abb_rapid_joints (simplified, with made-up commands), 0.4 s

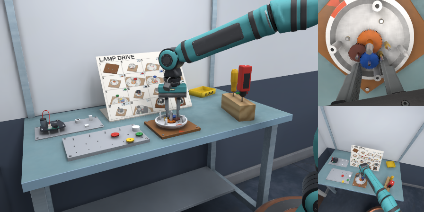R joints 12 0 112 0 68 63, 619 -115 48, 0 0 -100, 97 26 0, 32. Base. Camera 369 840 410, 29 -90 -32, -95 -30 -3
MoveAbsJ [11.7,-0.3,112.0,0.1,68.3,63.5], v10, fine, tool0;
g_MoveTo 31.7;
Set_base [0.0,0.0,0.0];

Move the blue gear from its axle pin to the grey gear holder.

MoveAbsJ [11.8,-0.4,112.2,0.4,67.9,63.2], v10, fine, tool0;
g_MoveTo 0.0;
